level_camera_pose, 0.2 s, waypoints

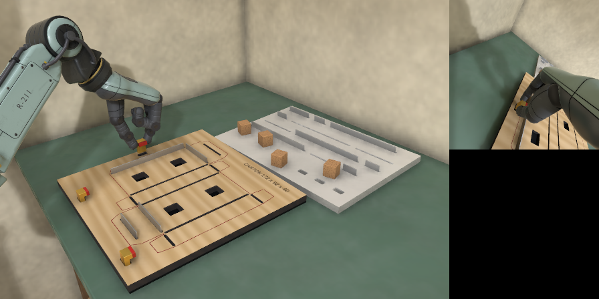R -196 394 773, 0 100 0, 83 0 56, 4, tips 19 40 149, 21 72 150, 9 54 76, -13 52 67. Base. Camera 447, -3 48 87, 100 5 0
R451599443500600500583500556004t500500500i500500500m500500500r500500500 B500500500

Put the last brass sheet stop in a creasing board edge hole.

R451599443500600500583500556000t502512497i501488496
